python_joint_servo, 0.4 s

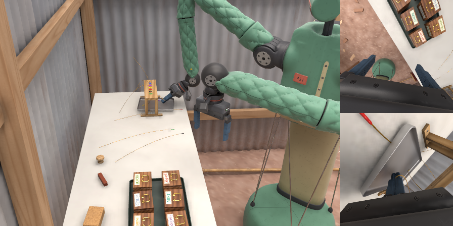R joints -13 127 -65 137 -21 -60 30, 322 -738 826, 56 -56 -61, 81 21 55, 0. L joints 94 15 -80 88 -87 101 -106, 782 -115 1093, 0 0 -100, 0 -100 0, 110. Torso joints 617. Camera 1665 441 1740, -67 -56 -49, -65 76 0
right.servo_j([-0.225, 2.208, -1.126, 2.399, -0.368, -1.041, 0.517])
right.gripper.move(0.000)
left.servo_j([1.638, 0.266, -1.397, 1.540, -1.516, 1.760, -1.858])
left.gripper.move(0.110)
torso.move(0.617)

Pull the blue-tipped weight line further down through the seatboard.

right.servo_j([-0.255, 2.217, -1.111, 2.400, -0.370, -1.049, 0.468])
left.servo_j([1.639, 0.268, -1.396, 1.542, -1.515, 1.761, -1.856])
